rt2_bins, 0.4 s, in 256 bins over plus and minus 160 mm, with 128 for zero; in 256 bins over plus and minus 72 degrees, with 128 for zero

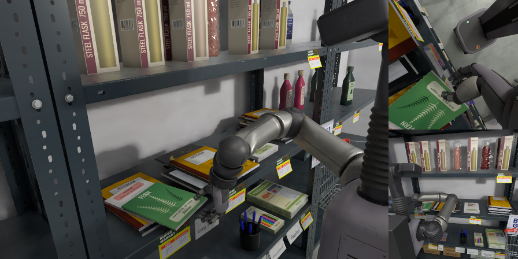R 411 74 44, 83 16 -53, -52 -9 -85, 27, tips 12 19 104, 18 59 105, 3 59 106, -11 60 102. Base. Camera -21 500 459, 68 -66 -32, -70 -71 -5

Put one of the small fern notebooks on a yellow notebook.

0 128 128 126 128 128 128 169 128 128 128 128 128 128 128 128 128 128 128 128 128 128 128
